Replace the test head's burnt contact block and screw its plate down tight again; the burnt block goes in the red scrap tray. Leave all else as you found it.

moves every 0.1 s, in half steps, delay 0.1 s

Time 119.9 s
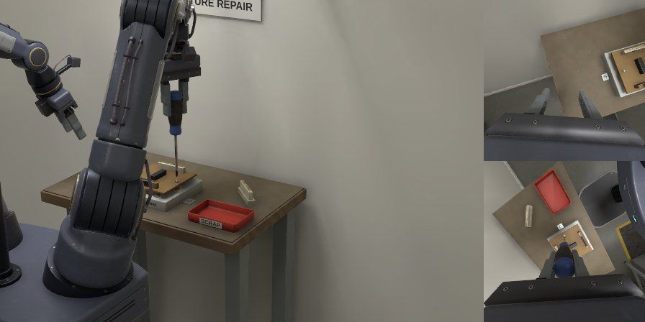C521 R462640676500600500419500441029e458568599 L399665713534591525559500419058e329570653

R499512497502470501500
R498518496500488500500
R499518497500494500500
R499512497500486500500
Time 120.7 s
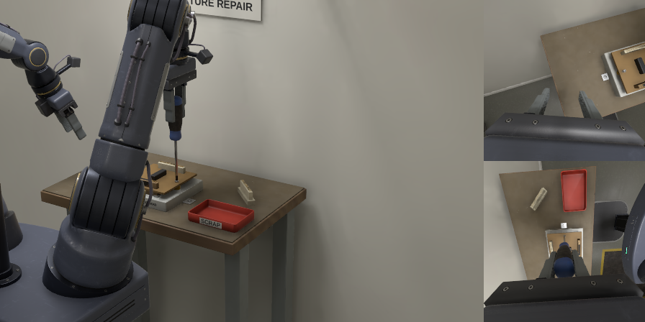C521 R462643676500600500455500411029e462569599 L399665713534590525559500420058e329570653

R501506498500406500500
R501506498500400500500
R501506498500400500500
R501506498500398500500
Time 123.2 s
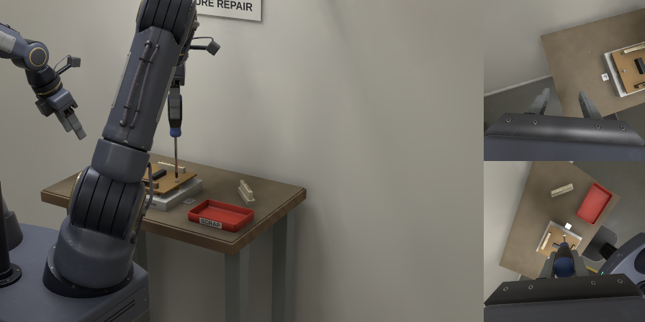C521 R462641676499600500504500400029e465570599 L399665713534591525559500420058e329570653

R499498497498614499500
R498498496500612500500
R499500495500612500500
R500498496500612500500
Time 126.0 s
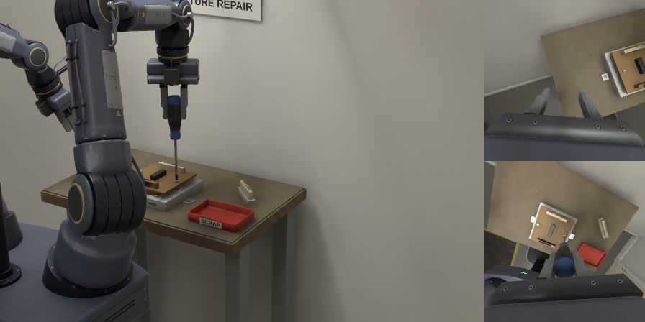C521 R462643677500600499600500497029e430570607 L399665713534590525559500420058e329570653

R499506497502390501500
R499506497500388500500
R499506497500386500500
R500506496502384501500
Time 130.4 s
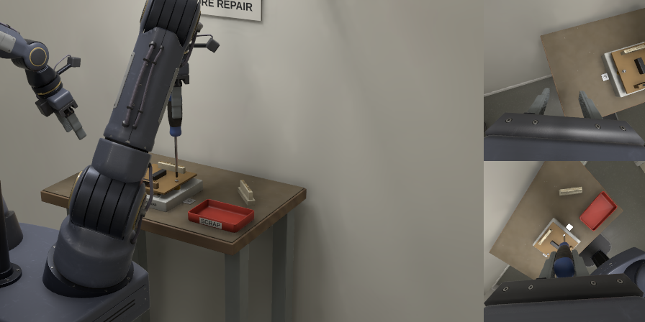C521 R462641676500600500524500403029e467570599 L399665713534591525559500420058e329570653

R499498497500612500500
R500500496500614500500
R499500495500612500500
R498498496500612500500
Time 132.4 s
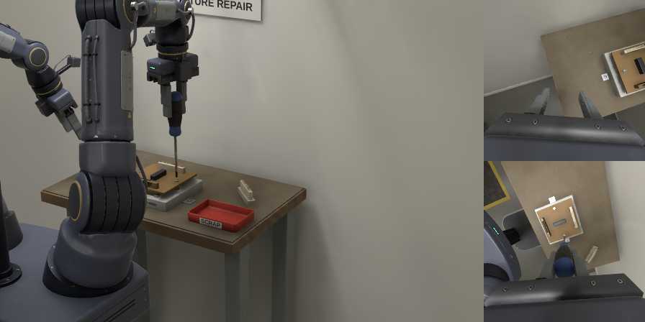C521 R462641677500600500579500561029e438567603 L399665713534591525559500420058e329570653

R501498498500604500500
R501498498500566500500
hold
R502498497500504500500
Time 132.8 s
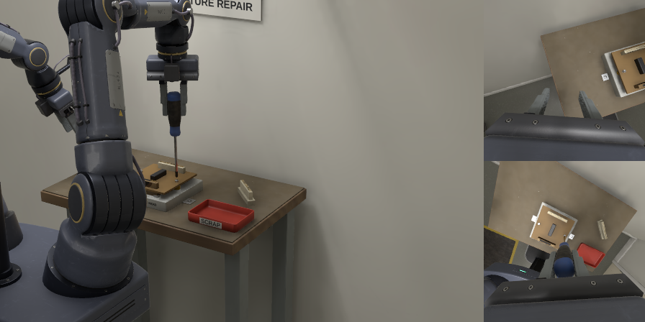C521 R462641677500600500600500497029e431569606 L399665713534591525559500420058e329570653

hold
hold
R500512496
R499522495500492500500
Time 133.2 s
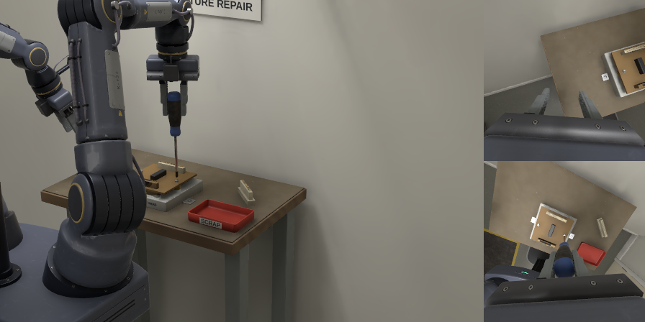C521 R462641677500600500600500495029e431569606 L399665713534591525559500420058e329570653

R498516496502454501500
R499506497502412501500
R499506497500390500500
R499506497500386500500
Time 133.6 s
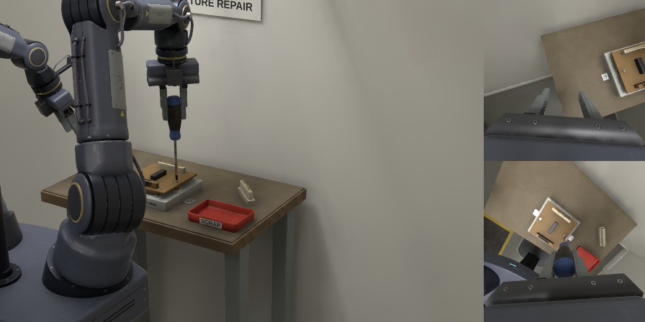C521 R461643676500600500596500527029e434568605 L399665713534590525559500419058e329570653

R499506497502386501500
R500506496501388503500
R499506497499384502500
R499506497500386500500
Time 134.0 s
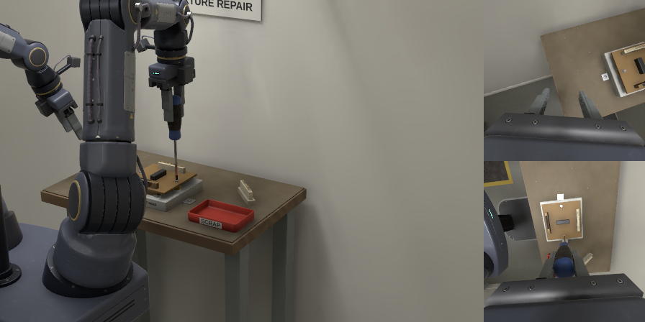C521 R461643676500600500544500590029e442567602 L399665713534590525559500419058e329570653

R500506496502386501500
R500506496501386503500e526500495
R500506496499386502500
R500506496500386500500
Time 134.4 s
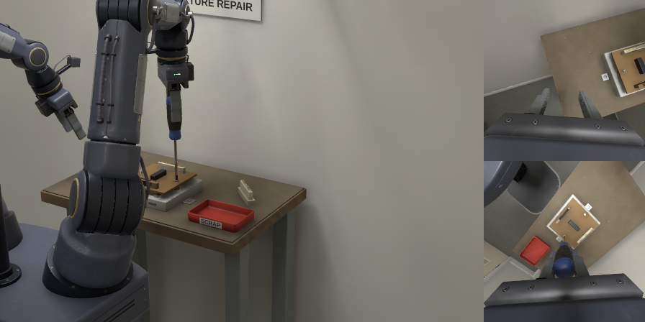C521 R462643676500600500463500593029e448567600 L399665713534590525559500419058e329570653

R500506496500388500500
R502506497500384500500
R502506497499386502500
R502506497500386500500
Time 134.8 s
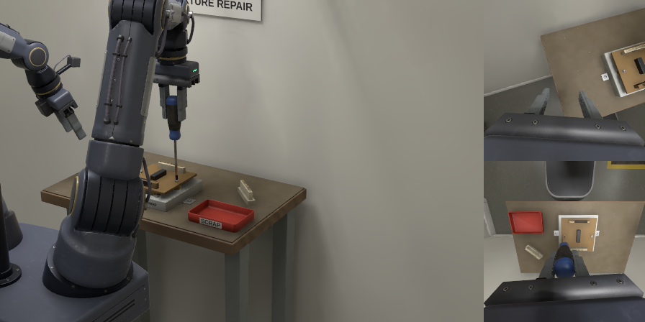C521 R461643676500600501406500535029e454567599 L399665713534590525559500419058e329570653

R502506497500386500500
R501506498500386500500
R501506498498386499500
R501506498500384500500
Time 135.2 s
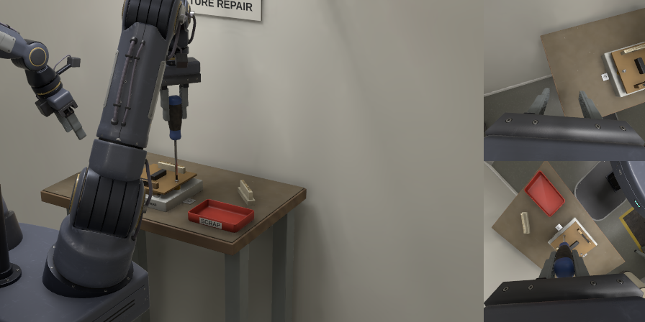C521 R462643676500600500411500455029e460568599 L399665713534590525559500419058e329570653

R502506497500386500500
R501506498500384500500
R501506498500386500500
R501506498500386500500e515508502
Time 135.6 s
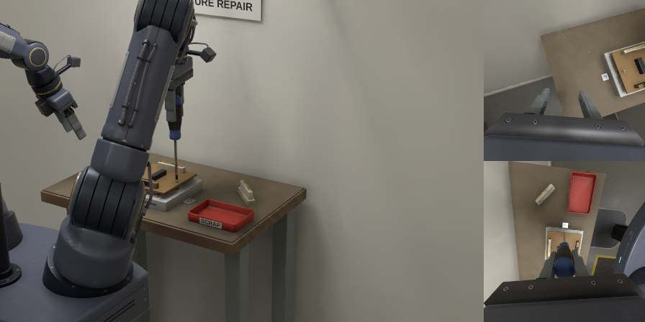C521 R462643676500600500475500403029e465570599 L399665713534590525559500420058e329570653

R501506498500386500500
R498506499501384498500
R501506498500386500500
R501504498500386500500
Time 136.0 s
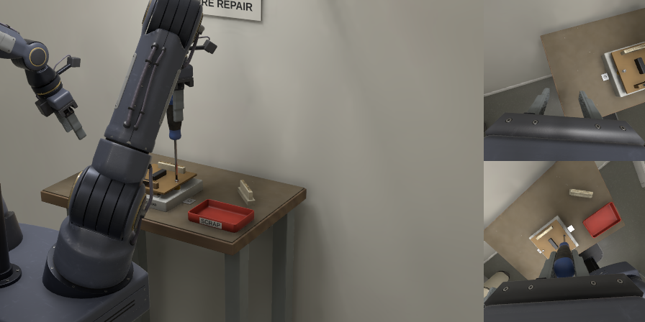C521 R462643676500600500555500417029e469571599 L399665713534590526559500419058e329571653

R499504497502386501500
R499504497502392501500
R499504497500430500500
R500504500500474500500
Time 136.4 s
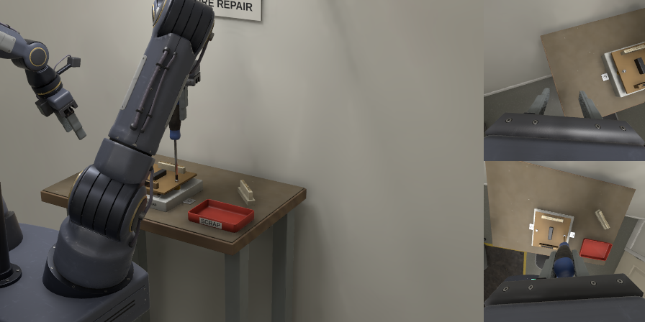C521 R462643676500600500597500474029e473574599 L399665713534590525559500419058e329571653

hold
hold
R499494497
R499484497502508501500
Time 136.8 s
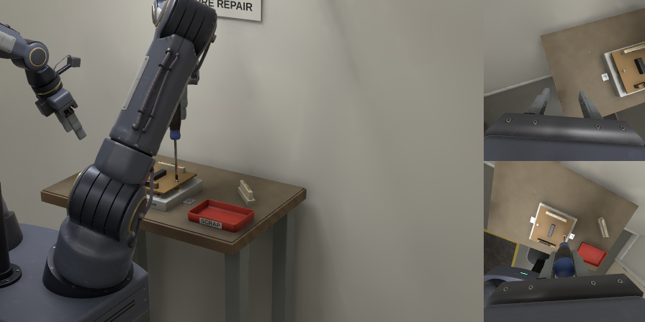C521 R462643676500600500600500494029e474574600 L399665713534591525559500420058e329571653

R501482498502546501500
R501492498500588500500
R499498497500608500500
R502498497500612500500
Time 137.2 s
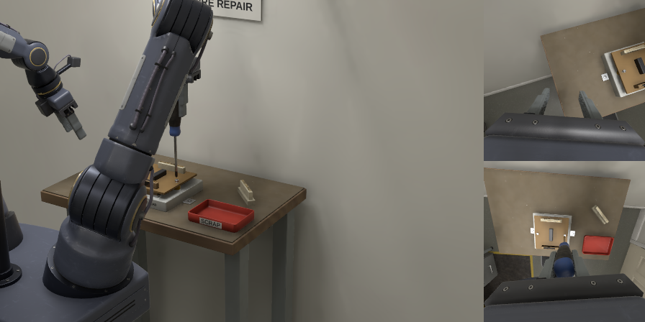C521 R462641677500600500588500452029e472573599 L399665713534591526559500420058e329571653

R502498497500610500500
R500498496498614499500
R500498496498612499500
R500498496500614500500
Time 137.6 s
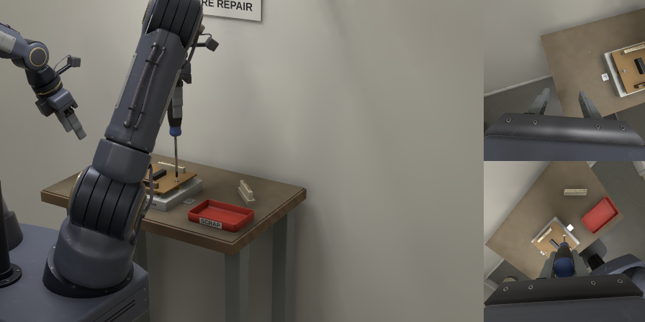C521 R462641676500600500524500403029e468571599 L399665713534591525559500420058e329570653

R499498497500612500500
R499498497500612500500e474490501
R499498497500612500500
R500498496500614500500
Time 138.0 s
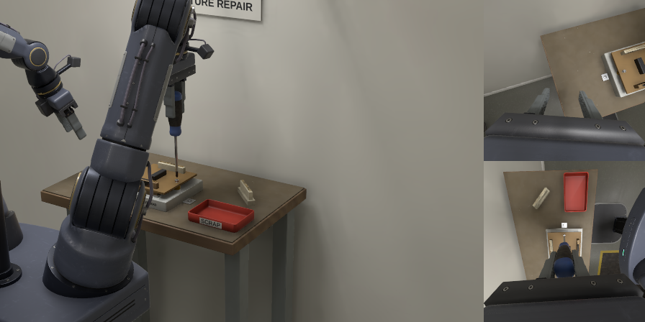C521 R462641676500600500444500417029e463569599 L399665713534591525559500420058e329570653

R500500496500614500500
R498500496500614500500
R497498498500612500500
R498498499500614500500
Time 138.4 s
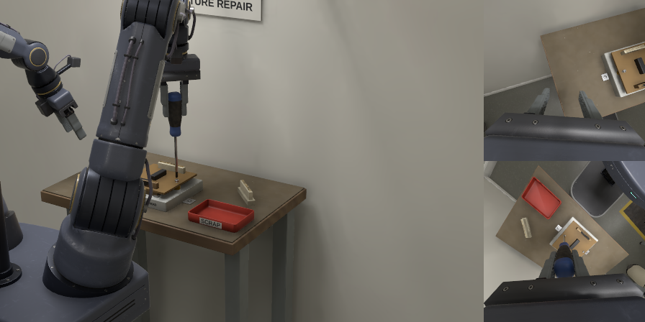C521 R462641676500600500403500475029e459568598 L399665713534591525559500420058e329570653

R499498497500614500500
R499498497500612500500
R499498497500614500500
R499498497500614500500e466498505
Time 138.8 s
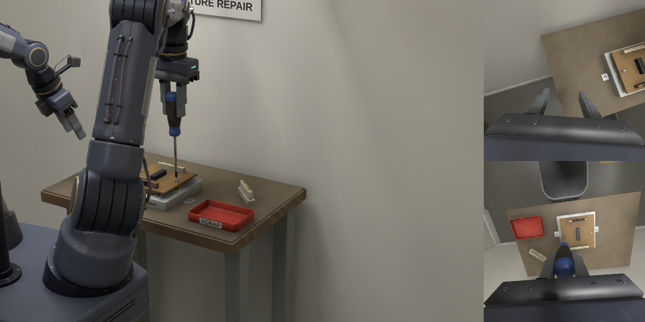C521 R461641676500600500417500555029e454567599 L399665713534591525559500420058e329570653

R498498499500614500500
R498498499500614500500
R501498498500612500500
R501498498500612500500
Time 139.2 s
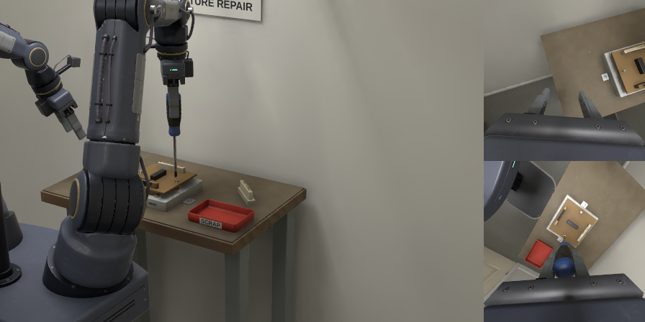C521 R461641676500600500497500600029e447567600 L399665713534591525559500420058e329570653

R500500500500612500500
R501500498501612498500
R501498498501614498500
R499498497500612500500
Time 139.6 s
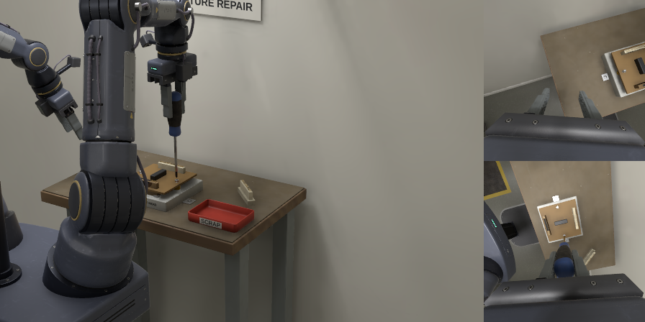C521 R461641676500600500572500570029e441567602 L399665713534591525559500420058e329570653

R501498498500614500500
R501498498500606500500
R501498498500566500500
hold
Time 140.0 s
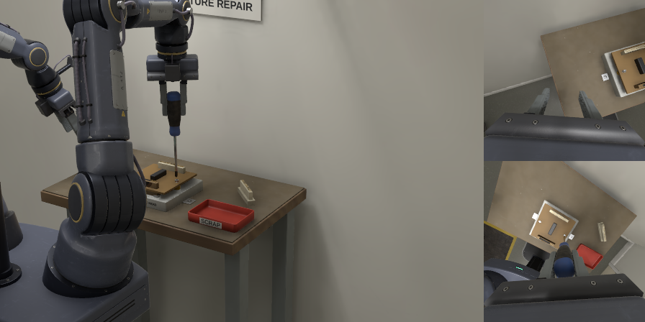C521 R461641677500600500600500499029e434568604 L399665713534591525559500420058e329570653

R502498497500504500500
hold
R499500497
R499512497
R499522497502492501500
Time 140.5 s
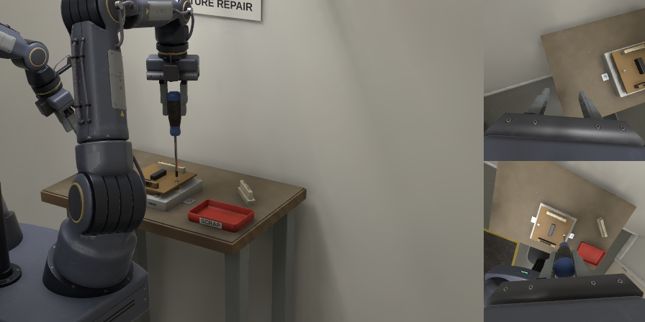C521 R462641676500600500600500495029e433568605 L399665713534591525559500419058e329570653

R499516497502454501500
R499506497500412500500
R499506497500392500500
R500506496502388501500e531496491
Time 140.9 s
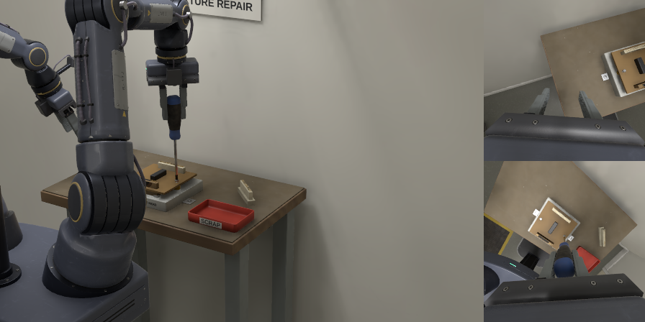C521 R461643676501600500596499528029e436568604 L399665713534590525559500420058e329570653

R500506496502388501500
R500506496500384500500
R501506498500384500500
R502506497499384502500
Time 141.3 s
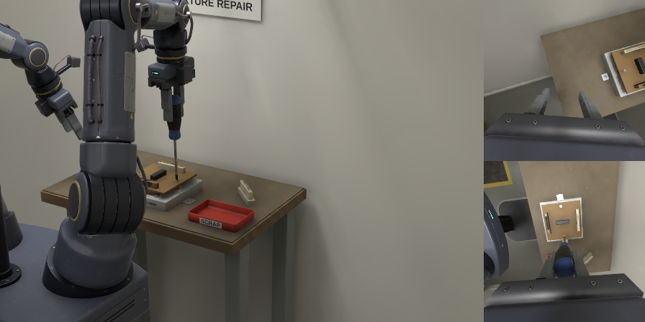C521 R461643676501600500545499589029e442567602 L399665713534590525559500419058e329571653

R502506497501386503500
R500506496502382501500
R500506496500384500500
R500506496500384500500
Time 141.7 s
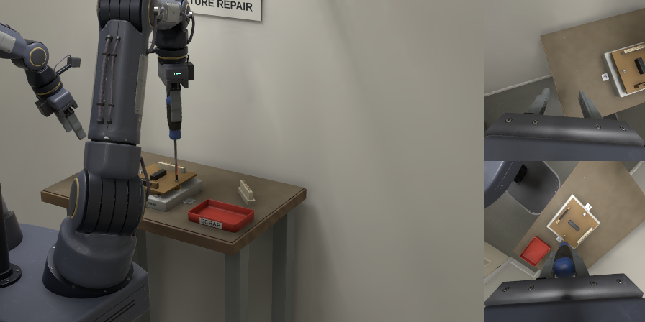C521 R461643676500600500474500597029e449567600 L399665713534590525559500419058e329571653

R502506497499388502500
R502506497500386500500
R502506497500384500500
R502506497500386500500
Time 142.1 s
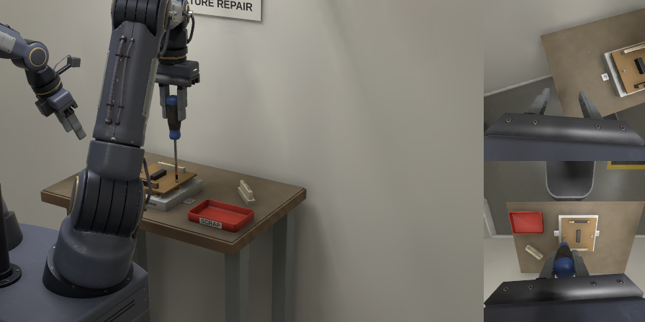C521 R461643676501600500406500535029e455567599 L399665713534590525559500419058e329571653

R502506497500388500500
R502506497500388500500
R501506498500384500500
R501506498500384500500e520506502
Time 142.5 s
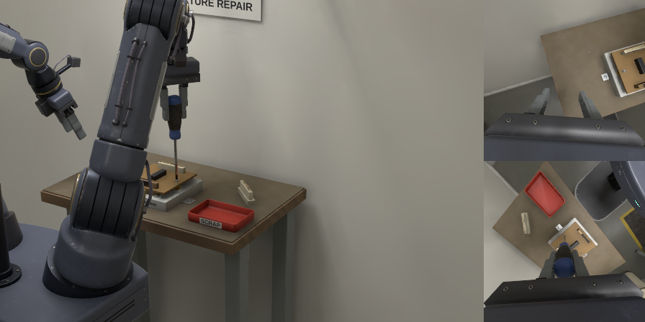C521 R462643676500600501411501455029e461569599 L399665713534590525559500419058e329571653

R501506498500388500500
R501506498500386500500
R501506498500386500500
R501506498500386500500
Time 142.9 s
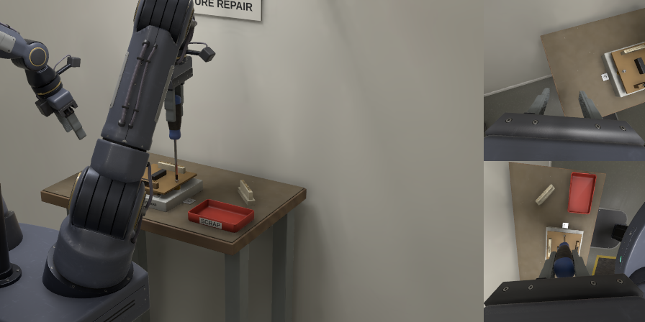C521 R462643676500600500465501406029e465570599 L399665713534590526559500420058e329570653

R501506498500384500500
R501504498500386500500
R501504498500384500500
R501504498500388500500
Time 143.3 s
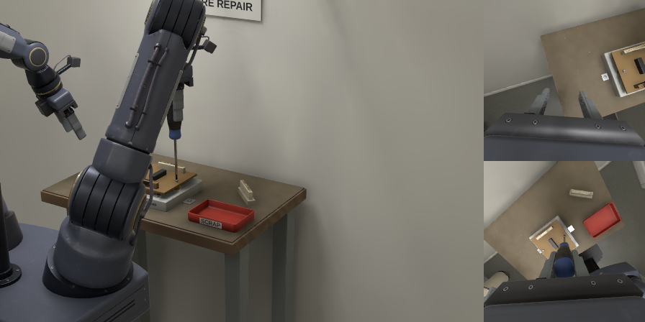C521 R462643676500600500556500417029e470572599 L399665713534590525559500419058e329570653

R499504497500386500500
R499504497500392500500
R501504498500432500500
hold
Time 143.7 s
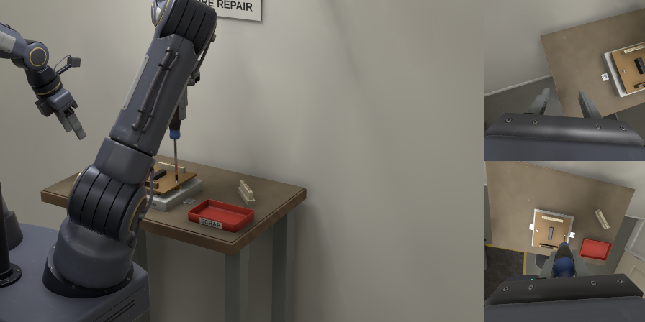C521 R461643676500600500598500482029e474574600 L399665713534590525559500419058e329570653

hold
hold
R501494498
R501484498500506500500
R502482497500546500500
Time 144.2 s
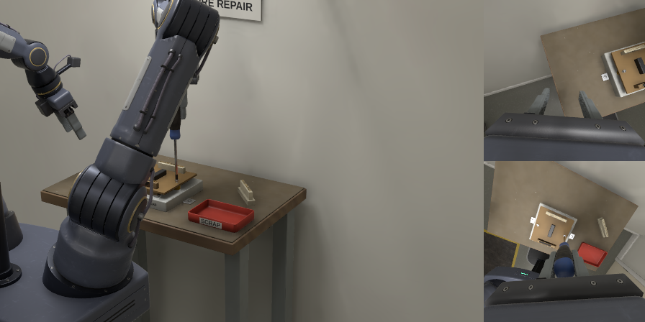C521 R462642676500600500600500494029e475574600 L399665713534591525559500420058e329570653

R500490496500588500500
R500498496500608500500e474486496
R499498497500614500500
R499498497500612500500 L499500497
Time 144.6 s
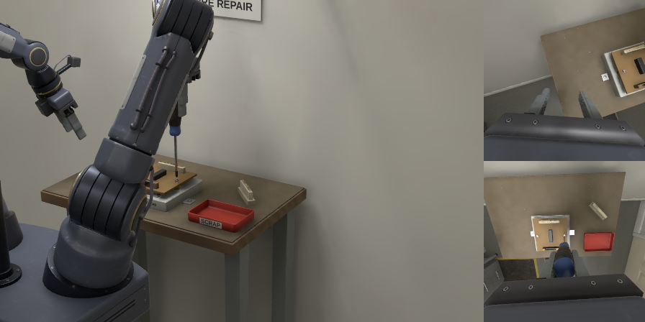C521 R462640676500600500588500453029e471572599 L399665713534591525559500420058e329570653

R502498497500614500500
R502498497500612500500
R499498497500610500500
R499498497500612500500
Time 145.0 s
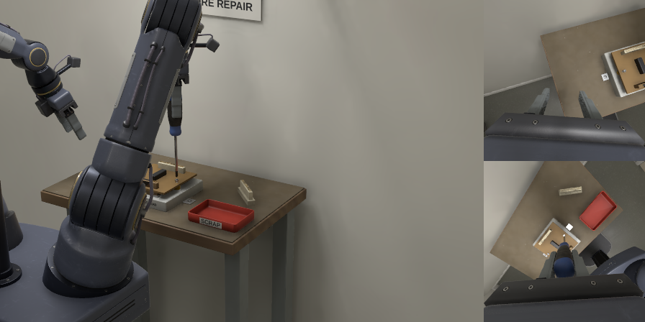C521 R462640676500600500513500401029e467570599 L399665713534591525559500420058e329570653

R500500496500614500500
R500500496500612500500
R498498496500610500500
R498498496500614500500
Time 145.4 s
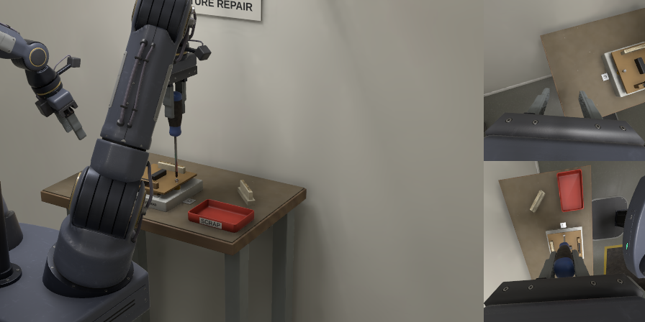C521 R462641676500600500436500423029e463569598 L399665713534591525559500420058e329570653

R499498497500614500500
R499498497500614500500
R498498499500614500500
R498498499500614500500
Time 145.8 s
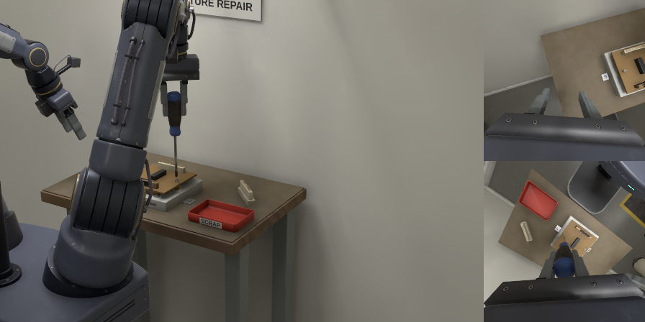C521 R462640676500600500400500496029e458568598 L399665713534591525559500420058e329570653

R499498497500612500500e469496505
R499498497500612500500
R498498499502614501500
R500498500502612501500
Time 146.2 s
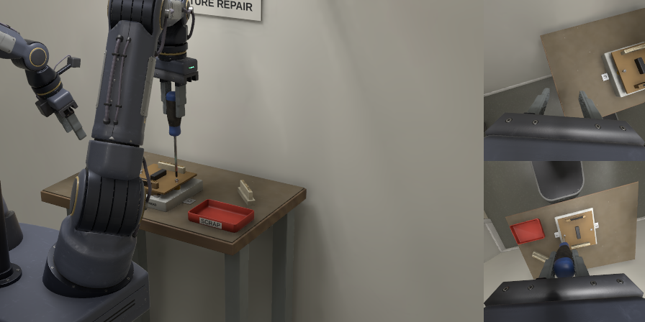C521 R461640676500600500423500564029e452567599 L399665713534591525559500420058e329570653

R499500497500612500500
R499498497500614500500
R501498498500612500500
R501498498500614500500
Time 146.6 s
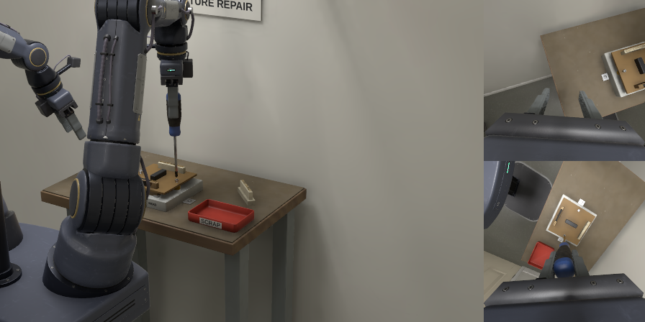C521 R461641676500600500507500600029e447566600 L399665713534591525559500420058e329570653

R501498498500610500500
R501498498502614501500
R501500498500612500500e462506512
R501500498500614500500
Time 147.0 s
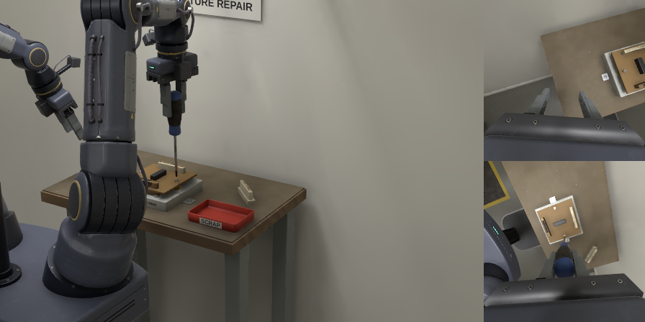C521 R461640676500600500571500570029e441567602 L399665713534591525559500420058e329570653

R501498498500606500500
R502498497500564500500
R499498497500524500500
R499498497
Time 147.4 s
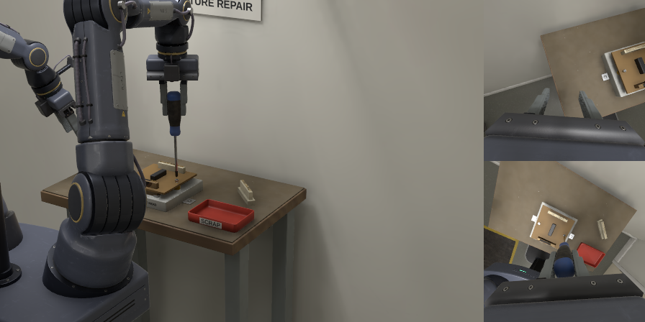C521 R462641676500600500600500497029e434568604 L399665713534591525559500420058e329570653

hold
R502500497
R502510497
R501520498500492500500
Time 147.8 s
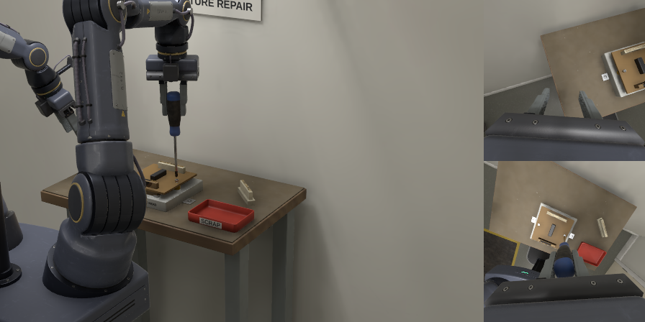C521 R462641676500600500600500495029e434568604 L399665713534590525559500420058e329570653

R499516497500456500500
R499506497500418500500
R500506496500398500500
R500506496500394500500
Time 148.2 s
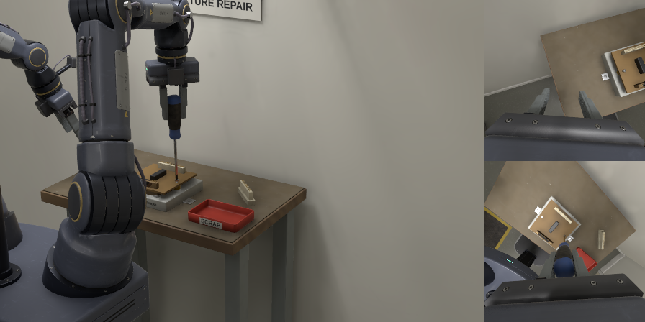C521 R461643676500600500594500535029e436568604 L399665713534590525559500420058e329570653

R500506496500394500500
R502506497500392500500
R502506497500392500500
R500506496500390500500
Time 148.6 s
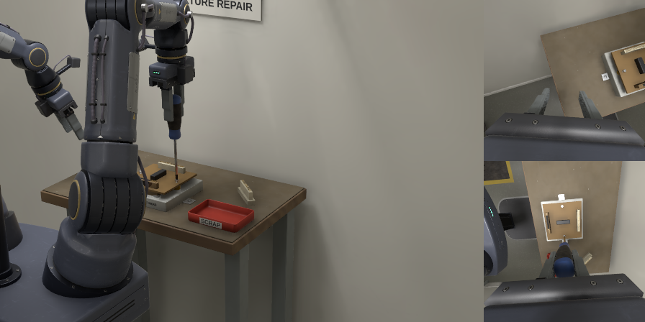C521 R461643676500600500551500586029e443567602 L399665713534590525559500419058e329571653

R500506496500390500500
R500506496500394500500
R502506497500394500500
R502506497500392500500
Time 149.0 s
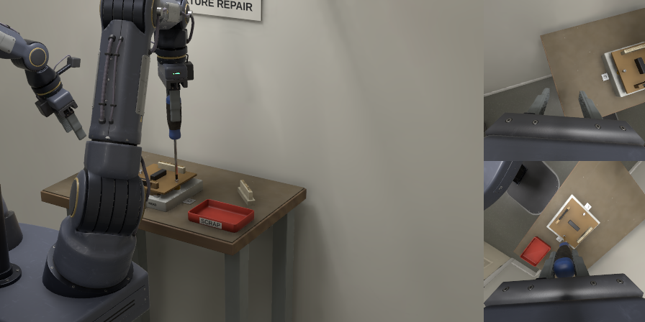C521 R461643676500600500466500594029e450567600 L399665713534590525559500419058e329571653

R502506497500392500500
R502506497500390500500
R502506497500394500500e519504500
R502506497500394500500
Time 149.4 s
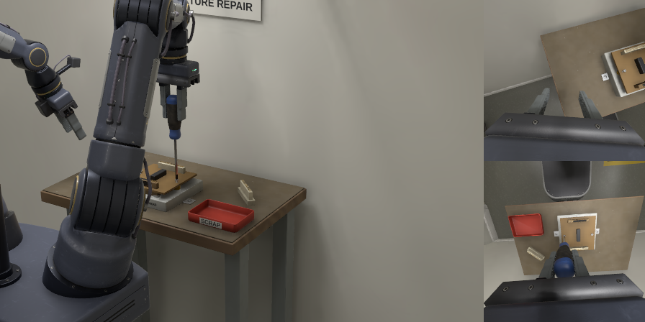C521 R462643676500600500409500541029e456567599 L399665713534590525559500419058e329570653

R502506497500394500500
R502506497500390500500
R502508497500392500500
R501508498500392500500
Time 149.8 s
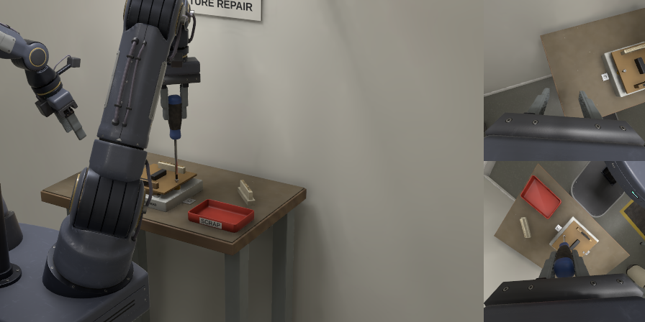C521 R462643676500600500406500465029e460568599 L399665713534590525559500419058e329571653

R501508498500394500500
R501508498500392500500
R501508498500390500500
R501508498500394500500
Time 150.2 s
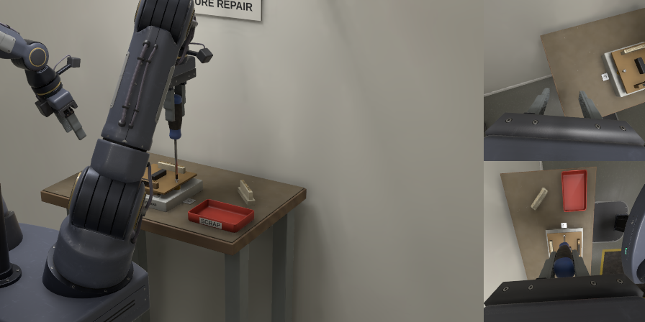C521 R462642676500600500458500409029e465570599 L399665713534590526559500420058e329571653

R501508498500392500500
R501508498500402500500
R501508498500436500500
R501508498500476500500
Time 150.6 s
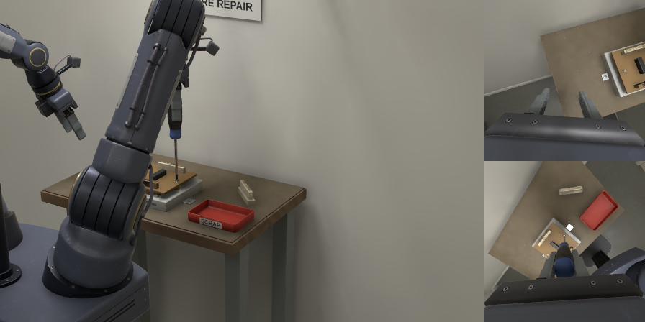C521 R462642676500600500529500404029e469572599 L399665713534590525559500419058e329571653

hold
hold
R499502497501506498500 L511498490500498500484
R500498496501510498500 L526496481500494500500
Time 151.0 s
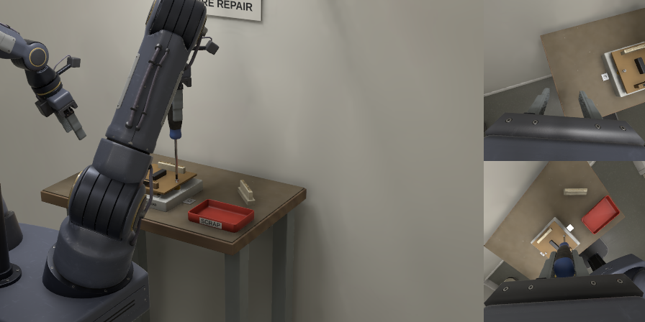C521 R462642676500600500533500406029e470572599 L399665713534591526560500420058e329571653

R500492496500508500500 L548496463499490502500
R502484497 L565494450499486502500
R499474497 L577494442497482501500
R503466495 L583494436497480501500
